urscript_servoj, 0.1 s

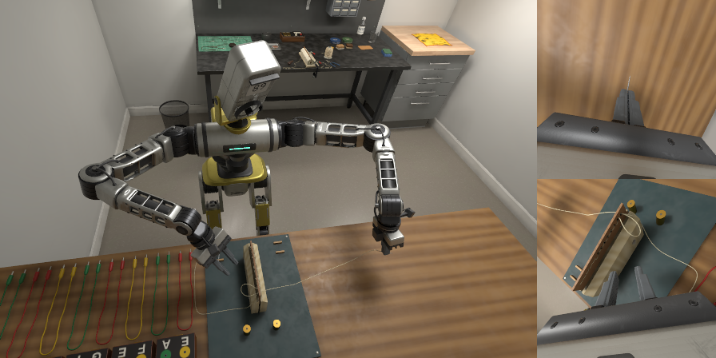R joints 104 47 -105 111 -86 46 23, 478 -81 960, 32 50 -81, 68 -71 -18, 30. L joints 117 64 -122 88 -93 77 113, 501 445 947, 19 20 -96, 98 -2 20, 0. Torso joints 365. Base. Camera 915 -106 1808, -67 19 -72, 20 98 7
servoj([1.8091, 0.8267, -1.8322, 1.9364, -1.5080, 0.8033, 0.4032]) # right
rq_move(186) # right
servoj([2.0439, 1.1151, -2.1260, 1.5314, -1.6279, 1.3461, 1.9656]) # left
rq_move(254) # left
set_torso([0.365])
set_base([0.000, 0.000, 0.0000])

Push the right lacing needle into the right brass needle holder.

servoj([1.9209, 0.7765, -1.9120, 2.0536, -1.7163, 0.9166, 0.8578]) # right
servoj([2.0375, 1.2062, -2.1143, 1.3907, -1.5637, 1.3334, 1.7298]) # left
rq_move(255) # left
set_base([0.000, 0.000, 0.0003])
